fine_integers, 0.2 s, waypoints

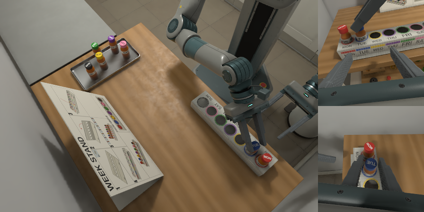R 631 319 101, 30 68 -67, 91 -41 0, 38. L 519 321 65, 87 -24 -44, -27 -96 0, 96. Base. Camera 981 245 835, -31 -33 -89, -65 76 -5
63098,31924,10149,-21207,-13736,-9406,3848,51949,32058,6501,25298,-3442,15804,9615,0,0,0

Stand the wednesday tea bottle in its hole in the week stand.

62809,30139,13516,-21294,-13659,-9417,4248,51950,32051,6504,25308,-3457,15811,9615,-3,2,1
